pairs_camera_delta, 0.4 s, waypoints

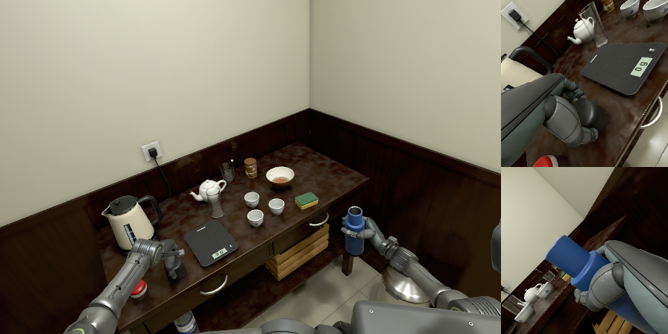R 404 248 1179, -91 -5 41, 34 -64 69, 31, tips 18 31 146, 25 83 147, 5 77 146, -15 83 145, -33 93 129. L -292 380 1060, 11 84 54, 14 52 -84, 65, tips 18 -16 148, 25 -99 149, 5 -99 149, -15 -91 145, -33 -93 130. Camera 904, -11 -84 -54

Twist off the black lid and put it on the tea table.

R: position x=+0 y=+0 z=+1 rotation rx=+0.0 ry=+0.1 rz=-0.2 grip=-14 thumb thumb_x=+1 thumb_y=+25 thumb_z=-7 index index_x=+0 index_y=-12 index_z=-1 middle middle_x=+0 middle_y=+0 middle_z=+0 ring ring_x=+0 ring_y=+0 ring_z=+0 little little_x=+0 little_y=-4 little_z=+1 | L: position x=+0 y=+0 z=+0 rotation rx=-0.1 ry=+0.0 rz=+0.0 grip=-26 thumb thumb_x=+0 thumb_y=-10 thumb_z=-1 index index_x=+0 index_y=+6 index_z=+0 middle middle_x=+0 middle_y=+4 middle_z=-1 ring ring_x=+0 ring_y=+0 ring_z=+0 little little_x=+0 little_y=+0 little_z=+0
